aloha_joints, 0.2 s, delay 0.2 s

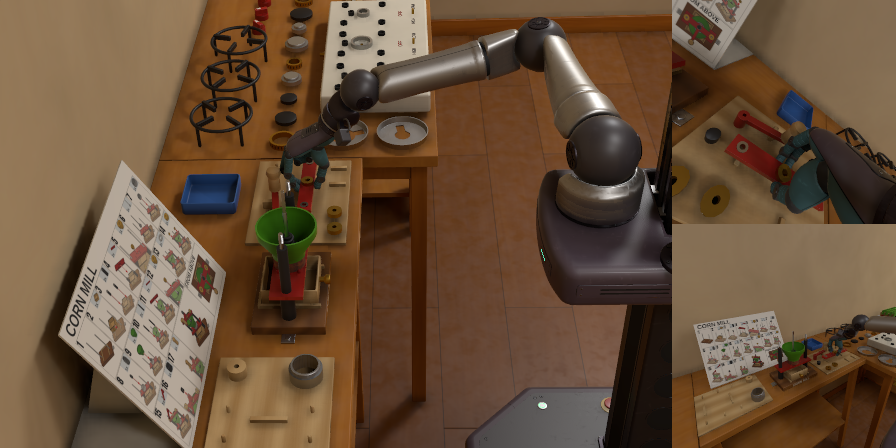R joints 79 89 83 92 -102 47 20, 579 -256 44, 0 0 -100, 100 -3 0, 23, tips 15 27 124, 24 65 125, 6 65 125, -10 41 58, -21 39 56. Torso joints 675. Base. Camera 390 1398 1279, 6 -78 -63, -100 -4 -5
[1.385, 1.558, 1.447, 1.612, -1.778, 0.826, 0.355, 0.24, 0.015, 0.027, 0.124, 0.024, 0.065, 0.125, 0.006, 0.065, 0.125, -0.010, 0.041, 0.058, -0.021, 0.039, 0.056, 0.675, 0.000, 0.000, 0.000]

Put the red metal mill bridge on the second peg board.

[1.383, 1.583, 1.424, 1.607, -1.809, 0.803, 0.363, 0.08, 0.017, 0.045, 0.118, 0.022, 0.056, 0.123, 0.006, 0.057, 0.122, -0.010, 0.041, 0.057, -0.020, 0.039, 0.056, 0.675, 0.000, 0.000, 0.000]
